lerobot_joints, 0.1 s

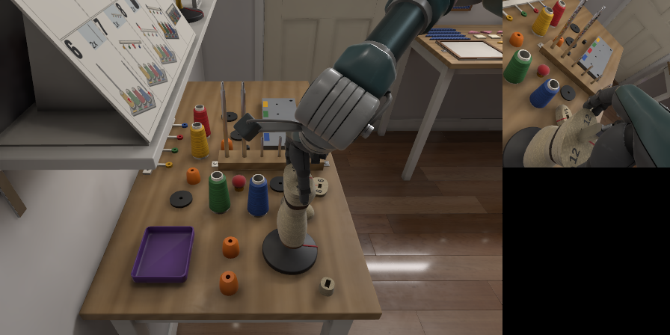R joints 115 54 -129 118 -110 97 -43, 465 -297 217, -5 -3 -100, 23 -97 2, 83, tips 15 -2 125, 23 96 126, 6 96 125, -10 40 61, -21 40 56. Torso joints 736. Base. Camera 475 139 591, 13 -76 -63, -99 -16 -1
{"j1.pos": 114.6, "j2.pos": 53.9, "j3.pos": -128.6, "j4.pos": 117.8, "j5.pos": -109.7, "j6.pos": 97.3, "j7.pos": -42.7, "grip.pos": 87, "thumb_x.pos": 15.0, "thumb_y.pos": -2.2, "thumb_z.pos": 124.9, "index_x.pos": 23.5, "index_y.pos": 96.4, "index_z.pos": 125.9, "middle_x.pos": 6.1, "middle_y.pos": 95.8, "middle_z.pos": 125.0, "ring_x.pos": -9.6, "ring_y.pos": 40.1, "ring_z.pos": 61.0, "little_x.pos": -20.8, "little_y.pos": 40.0, "little_z.pos": 55.5, "t1.pos": 736.1, "forward.pos": 0.0, "left.pos": 0.0, "turn_left.pos": 0.0}

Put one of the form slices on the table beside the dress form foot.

{"j1.pos": 114.8, "j2.pos": 53.8, "j3.pos": -128.5, "j4.pos": 117.7, "j5.pos": -109.6, "j6.pos": 97.4, "j7.pos": -42.8, "grip.pos": 71, "thumb_x.pos": 14.9, "thumb_y.pos": 3.2, "thumb_z.pos": 125.7, "index_x.pos": 23.0, "index_y.pos": 93.6, "index_z.pos": 126.5, "middle_x.pos": 6.2, "middle_y.pos": 91.8, "middle_z.pos": 125.0, "ring_x.pos": -9.7, "ring_y.pos": 40.1, "ring_z.pos": 59.7, "little_x.pos": -20.3, "little_y.pos": 40.2, "little_z.pos": 54.8, "t1.pos": 736.1, "forward.pos": -0.1, "left.pos": -0.1, "turn_left.pos": 0.0}
